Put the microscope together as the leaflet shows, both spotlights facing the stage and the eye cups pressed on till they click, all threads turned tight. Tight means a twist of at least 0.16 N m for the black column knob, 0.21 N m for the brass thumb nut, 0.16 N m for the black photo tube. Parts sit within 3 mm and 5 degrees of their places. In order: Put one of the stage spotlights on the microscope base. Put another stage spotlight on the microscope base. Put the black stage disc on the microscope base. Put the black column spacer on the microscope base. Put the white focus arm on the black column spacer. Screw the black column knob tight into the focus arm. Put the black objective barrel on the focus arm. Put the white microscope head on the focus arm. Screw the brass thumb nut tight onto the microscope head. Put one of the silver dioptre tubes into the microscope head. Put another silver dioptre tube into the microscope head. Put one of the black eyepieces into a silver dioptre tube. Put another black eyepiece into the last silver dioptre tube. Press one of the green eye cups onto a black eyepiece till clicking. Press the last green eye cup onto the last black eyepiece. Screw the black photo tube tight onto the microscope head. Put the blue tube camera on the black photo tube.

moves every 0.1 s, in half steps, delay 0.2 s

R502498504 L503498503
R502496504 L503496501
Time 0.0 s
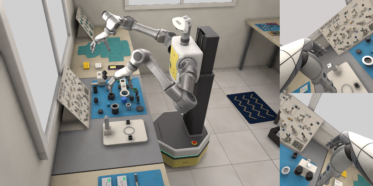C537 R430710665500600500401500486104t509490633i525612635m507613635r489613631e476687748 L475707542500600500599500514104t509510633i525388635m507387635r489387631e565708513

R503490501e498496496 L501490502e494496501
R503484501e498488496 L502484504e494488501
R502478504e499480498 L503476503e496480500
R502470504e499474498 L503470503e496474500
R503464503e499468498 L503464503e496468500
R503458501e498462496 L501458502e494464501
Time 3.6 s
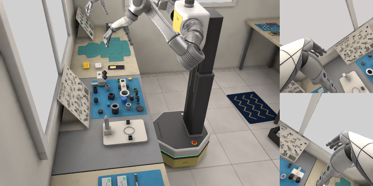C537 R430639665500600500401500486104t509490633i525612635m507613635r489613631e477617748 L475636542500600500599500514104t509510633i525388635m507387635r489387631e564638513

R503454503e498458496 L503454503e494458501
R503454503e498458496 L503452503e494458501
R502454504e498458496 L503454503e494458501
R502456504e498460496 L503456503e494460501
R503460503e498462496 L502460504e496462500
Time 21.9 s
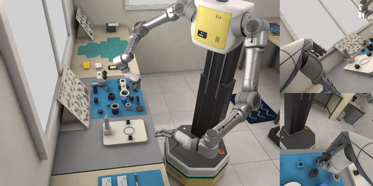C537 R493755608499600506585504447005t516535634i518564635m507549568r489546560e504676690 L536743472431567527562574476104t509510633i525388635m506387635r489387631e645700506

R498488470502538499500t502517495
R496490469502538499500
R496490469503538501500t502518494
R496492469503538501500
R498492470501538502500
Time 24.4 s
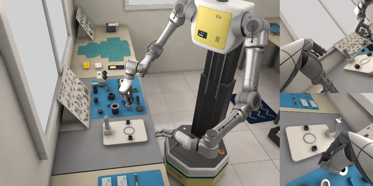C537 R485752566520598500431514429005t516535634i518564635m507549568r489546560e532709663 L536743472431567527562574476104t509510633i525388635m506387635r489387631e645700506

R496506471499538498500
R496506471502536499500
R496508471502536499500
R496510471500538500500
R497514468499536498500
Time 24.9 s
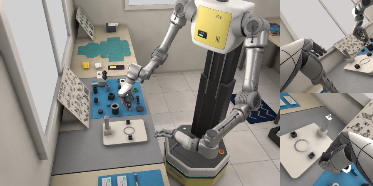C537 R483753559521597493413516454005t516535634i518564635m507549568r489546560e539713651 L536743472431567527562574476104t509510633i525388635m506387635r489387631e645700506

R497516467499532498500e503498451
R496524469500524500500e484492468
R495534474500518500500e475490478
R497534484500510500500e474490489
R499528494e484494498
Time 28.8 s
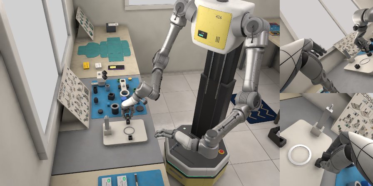C537 R483770547501600496401501489004t516536634i517565636m507549568r489546560e539713635 L536743472431567527562574476104t509510633i525388635m506387635r489387631e645700506

hold
R499500503
hold
hold
Rt503515495i502486495
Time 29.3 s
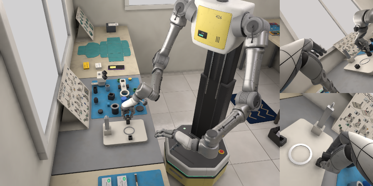C537 R483771547501600496401501489004t516536634i517565636m507549567r489546560e539713635 L536743472431567527562574476104t509510633i525388635m506387635r489387631e645700506

R501498502t501506498i501494498
Rt500499500i500501500
hold
Ri500501500
R501494502t500499500
R501478502t500498500i500502500
R500458504t499494500i499507500m500500502r500499502
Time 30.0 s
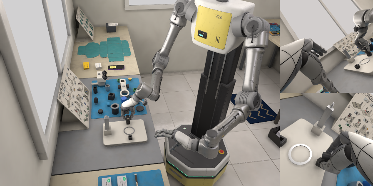C537 R483771547501600496401501489007t516534634i517567636m507549568r489546560e539713635 L536743472431567527562574476104t509510633i525388635m506387635r489387631e645700506

R501438508t498491500i499510500m500499505r500499506
R506428519t498490500i499511500m500497506r500499506
R515440550t499494500m500500506r500499506e499502544
R522462582503498501500i500503500m500500507r500499505e507506573
R525480600t500499500m500500506r500499505e515508587
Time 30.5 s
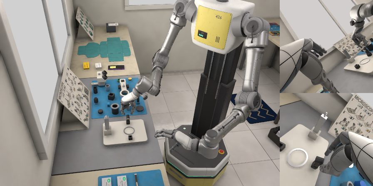C537 R484757550501600496401500489022t514524634i516578636m507547573r489545565e539713641 L536743472431567527562575476104t509510633i525388635m506387635r489387631e645700506

R525490605503498501500m500500502
R525498605504498500500m500500502
R527502604
R526506602e527488595
R525510600503498501500
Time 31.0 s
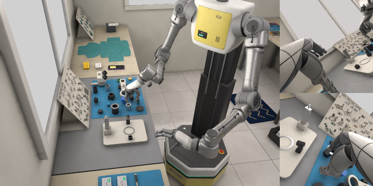C537 R491753576500600498401499487025t514522634i516580636m507547579r489544571e547714666 L536743472431567527562574476104t509510633i525388635m506387635r489387631e645700505

R522514593
R519518581
R517522565502500499500
R514524548
R508526529503500501500e508492523
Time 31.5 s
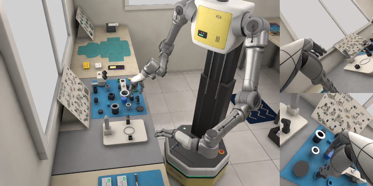C537 R497757600499600499401499486025t514522634i516580636m507547580r489544571e556709688 L536743472431567527562574476104t509510633i525388635m506387635r489387631e645700505

R504522514
R502514506
hold
hold
hold
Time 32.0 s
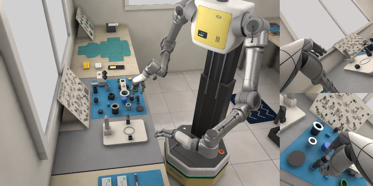C537 R498762605499600500401499486025t514522634i516580636m507547580r489544571e557708691 L536743472431567527562574476104t509510633i525388635m506387635r489387631e645700505

R504518500t500503500i500495500
R506538499t501505500i500493500
R504546500
R503544501t500504500i500493499
R503536501t500503500i500493499
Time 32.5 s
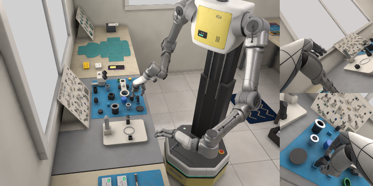C537 R499769605499600501401499486018t515526634i516574636m507547580r489544571e559709690 L536743472431567527562574476104t509510633i525388635m506387635r489387631e645700505

R501526502t501503500i501494500
R501512502t501504500
Rt501504500i501496500
R503498501499500498500t500504500i500495500
Rt501504500i500495500e489498500
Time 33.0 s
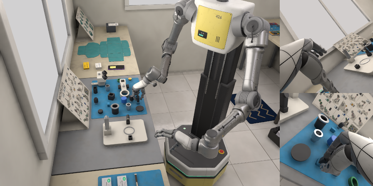C537 R499775605499600500401499486009t515531634i517566636m507547580r489544571e560710688 L536743472431567527562574476104t509510633i525388635m506387635r489387631e645700505

Rt500501500i499500500
R501500502t500505499i501494498m499500499
Rt501512496i502487495m500500497r500500497
Rt501517494i503483493
Rt501516495m500500496r500500497
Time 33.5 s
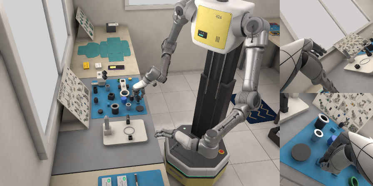C537 R499775605500600500401500486006t516533634i517564636m507547580r489544571e559709689 L536743472431567527562574476104t509510633i525388635m506387635r489387631e645700505

Rt501517495i503483494m500500497r500500497
Rt501516495m500500497r500500497
Rt501516495m500500497r500500497
R500496500t501516495m500500497r500501497
R499482498t501516495m500500497r500501497
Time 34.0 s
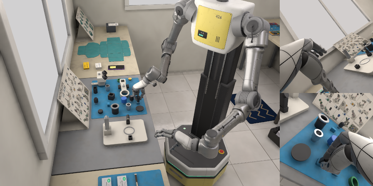C537 R499775605500600500401500486005t516534634i517563635m507547574r489544565e559709689 L536743472431567527562574476104t509510633i525388635m506387635r489387631e645700505

R497468493t501516495m500500497r500501497
R496460469501500502500t501516495m500500497r500501497
R496460441502500504500t501516495m500500497
R495466413504500505500t501516495m500501497r500501499
R495472398505500507500t501516495e469524402
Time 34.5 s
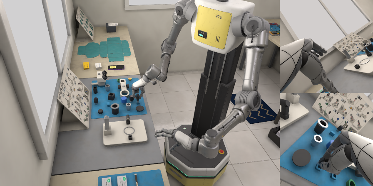C537 R498768598499600500401499486005t516534634i517563635m507548570r489546561e557711684 L536743472431567527562574476104t509510633i525388635m506387635r489387631e645700505

R493474392505498507500t501516495
R494478394505498507500t501516495
R494480394505500507500t501516495
R496482393506500508500t501516495
R495484391504500509500t501516495e470494389
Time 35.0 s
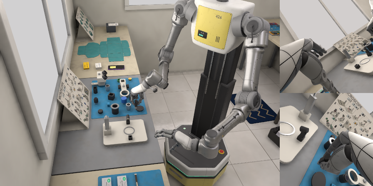C537 R495762570493600506401494485005t516534634i517563635m507549568r489546561e550716656 L536743472431567527562574476104t509510633i525388635m506387635r489387631e645700505

R495486391503500507500t501516495e446478395
R495488391505500507500t501516495e431466395
R491490393505500507500t501516495e450462389
R492492395503498507500t501516495e479464385
R496492393503498507500t501516495
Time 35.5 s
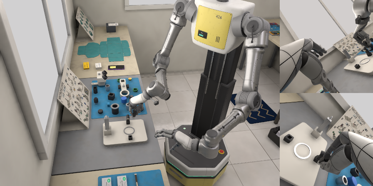C537 R493759540486598511402487485005t516534634i517563635m507549568r489546561e538710627 L536743472431567527562574476104t509510633i525388635m506387635r489387631e645700506

R497496401502500506500t501516495
R497502412502500504500t501516495
R498510429501498502500t501516495
R497516447t501516495e505458430
R498522470498498501500t501516495e500470454
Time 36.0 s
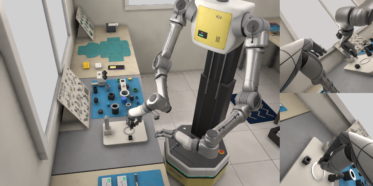C537 R491760515481597515403483484005t516534634i517563635m507549568r489546561e539699598 L536743472430567527562574476104t509510633i525388635m506387635r489387631e645700506

R499522492t501516495e501484476
R501514502t501516495e501494491
R502504504497500499500t501516495e499496494
Rt501516495
Rt501516495
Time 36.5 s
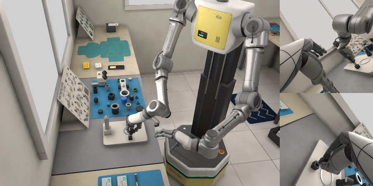C537 R490764510480597515403483484005t516534634i517563635m507549568r489546561e539695592 L536743472431567527562574476104t509510633i525388635m506387635r489387631e646700506

R500498504t501516495
Rt501516495
R498498505499502498500t501516495
R496502506501506493500t501516495
R495504504501506493500t501516495e496482480
R499504503500504496500t501516495
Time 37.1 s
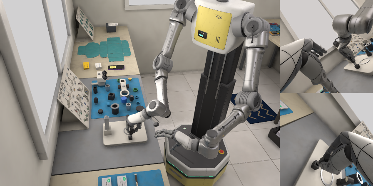C537 R490765511482597514402484485005t516534634i517563635m507549568r489546561e539695593 L536743472430567527562575476104t509510633i525388635m506387635r489387631e646700506

R501502502t501516495
Rt501516495
R505496502t501516495e497492493
R504496500t501516495e494492492
R503498501t501516495e496492491
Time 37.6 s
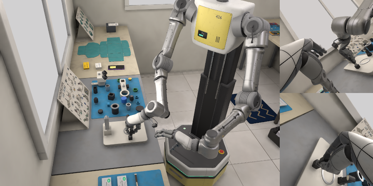C537 R490766511485598515402487488005t516534634i517563635m507549568r489546561e538693590 L536743472430567527562575476104t509510633i525388635m506387635r489387631e645700506

R502500504t501516495e496492491
R498500505496500495500t501516495e488496503
R493500509490500487500t501516495
R489500511487500480500t501516495
R487500514486500478500t501516495
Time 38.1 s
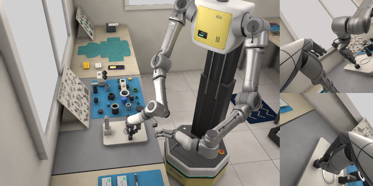C537 R490766511489599512401490488005t516534634i517563635m507549568r489546561e535693593 L536743472430567527562575476104t509510633i525388635m506387635r489387631e645700506

R488502512486500482500t501516495
R491504510489500485500t501516495
R494506507492500491500t501516495
R497506503496500495500t501516495
R500510504t501516495
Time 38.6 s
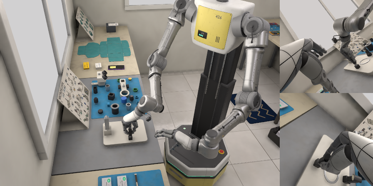C537 R488768512504600501401504488005t516534634i517563635m507549568r489546561e530696600 L536743472430567527562575476104t509510633i525388635m506387635r489387631e646700506

R502510504t501516495
R501508502t501516495
R499504503t501516495
R500502504t500516495
Rt500516495
